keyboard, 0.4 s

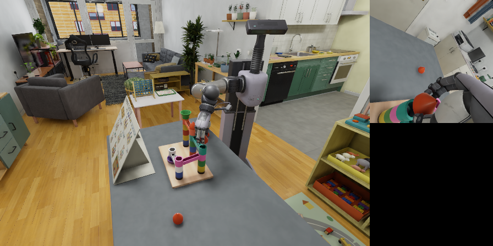R 78 431 621, 1 100 -1, -47 0 -88, 31, tips 13 15 104, 20 59 105, 5 58 105, -8 36 47. Base. Camera 636, 0 49 87, 100 0 0

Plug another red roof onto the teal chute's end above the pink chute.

> a1 s1 x15 thumb -1 -5 3 index 0 3 1 middle 0 3 2
